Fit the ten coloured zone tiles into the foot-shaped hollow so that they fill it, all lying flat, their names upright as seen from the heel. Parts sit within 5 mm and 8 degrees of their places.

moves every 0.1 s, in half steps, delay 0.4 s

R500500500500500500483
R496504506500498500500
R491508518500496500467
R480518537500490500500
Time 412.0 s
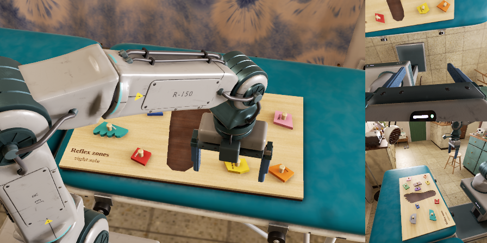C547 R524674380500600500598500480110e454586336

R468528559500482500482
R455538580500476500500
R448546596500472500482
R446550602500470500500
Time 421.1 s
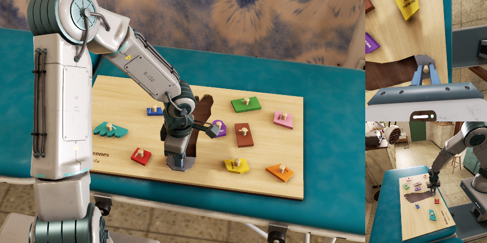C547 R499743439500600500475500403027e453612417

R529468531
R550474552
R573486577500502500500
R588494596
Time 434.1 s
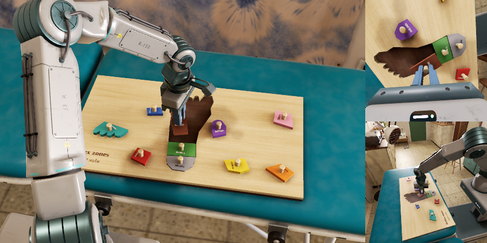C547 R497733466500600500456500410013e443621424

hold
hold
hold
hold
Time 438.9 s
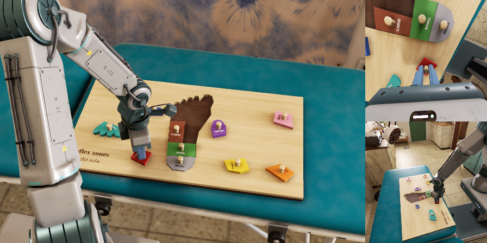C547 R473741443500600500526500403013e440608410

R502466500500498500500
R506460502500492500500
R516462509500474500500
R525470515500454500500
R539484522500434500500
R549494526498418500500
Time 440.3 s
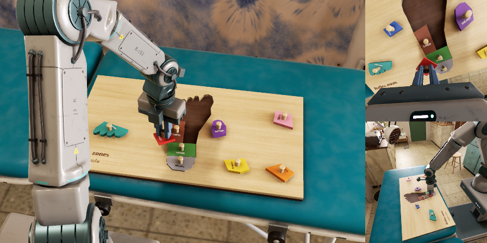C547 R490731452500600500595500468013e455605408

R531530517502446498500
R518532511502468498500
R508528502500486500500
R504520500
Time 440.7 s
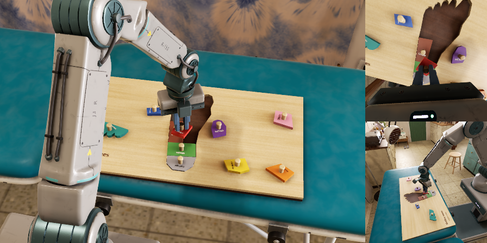C547 R501731458500600500594500533013e467607410

R500512500
hold
R498500500
R500500500500498500500
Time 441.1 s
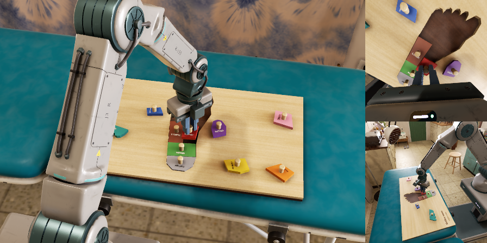C547 R506737461500600500582500557013e474612413

hold
R500500500500500500500
hold
hold
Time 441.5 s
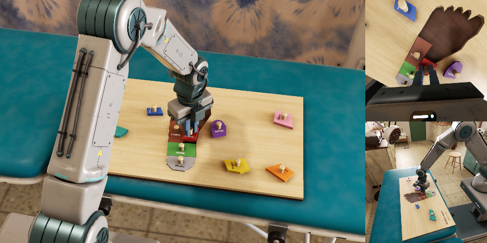C547 R506739461500600500582500557013e474613414

R500504500
R500510500
R500514500
R500516500
R500514500
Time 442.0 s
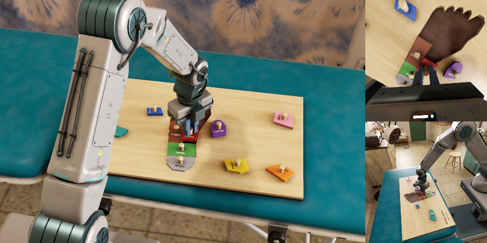C547 R506739461500600500582500558013e474613414

R500510500
hold
hold
hold
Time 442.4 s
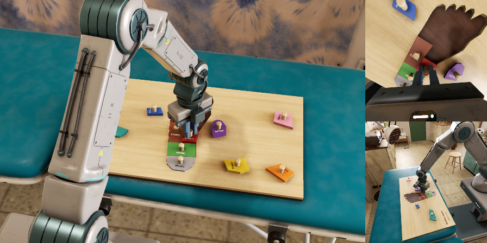C547 R506742461500600500582500558013e475614415

R500498498500500500513
R500496498
R500490500
R502484500
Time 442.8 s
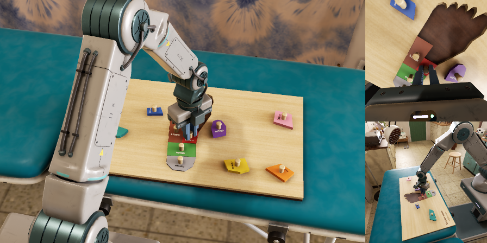C547 R506743461500600500582500558013e475615416

R506474498
R514468493500498500514
R535468481
R559474466500498500500
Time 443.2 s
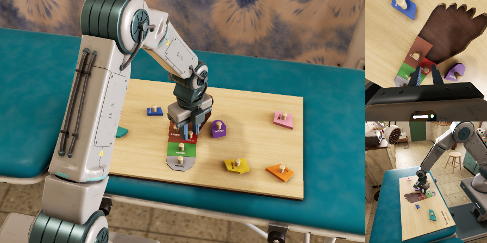C547 R506742461500600500582500558026e475614415

R588486454500498500500e541496478
R606494444500496500500
R617500439
R621500435500496500500
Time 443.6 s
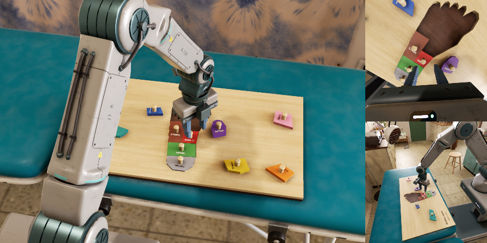C547 R511735458500600500581500559040e476611411

R619500435
R617500437500496500500
R608500442
R592500450
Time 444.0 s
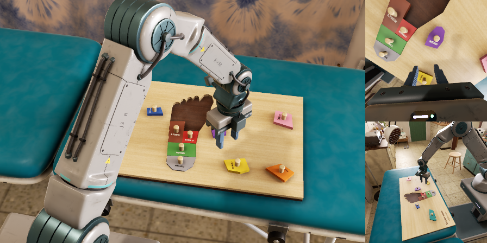C547 R533734447500600500580500560040e487611406

R565500467500498498500
R541500480e518512497
R518500491
hold
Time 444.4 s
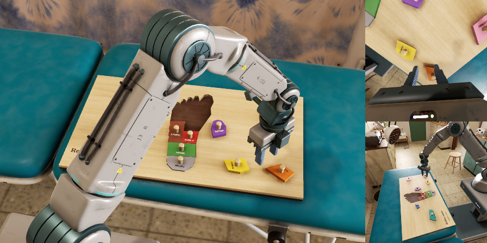C547 R554734435499600501578500562040e501615400

R500498500
hold
hold
hold
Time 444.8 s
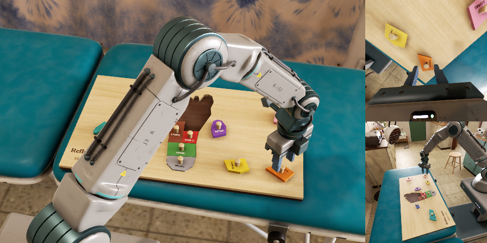C547 R564734430500600501578500563040e506617398

R500512500
R500524500
R500530500
R500528500
R500520500500498500500
R500512500
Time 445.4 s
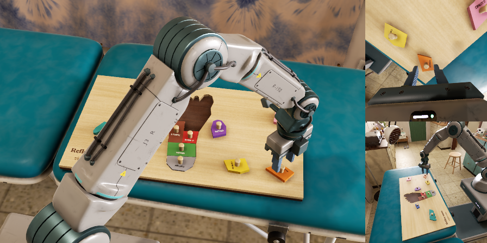C547 R564735430500600501578499563040e506618398

hold
hold
R500500500500500500460
hold
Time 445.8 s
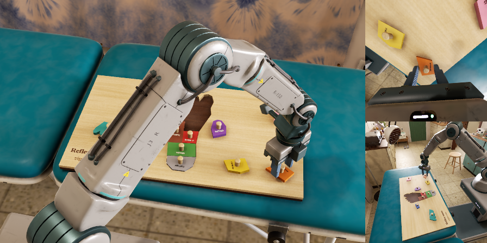C547 R564741430500600501577500564040e509621399

hold
hold
hold
hold
